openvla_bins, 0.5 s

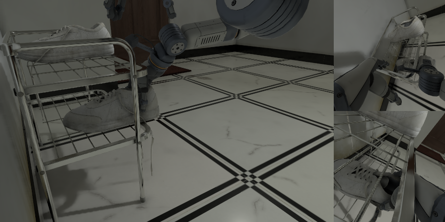R -94 -26 687, -21 95 23, -54 -31 78, 79, tips 14 1 125, 20 96 127, 3 93 126, -13 92 122, -28 93 108. L -48 -202 470, 2 92 38, 98 6 -20, 96, tips 15 12 123, 21 -106 124, 4 -106 125, -13 -107 122, -28 -104 102. Camera 494, -2 -92 -38

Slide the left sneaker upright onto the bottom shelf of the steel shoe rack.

106 134 115 100 111 171 175 129 123 128 128 130 128 128 128 128 128 130 128 128 128 128 128 128 128 128 128 128 255 128 128 128 128 128 128 128 128 128 128 128 128 128 128 128
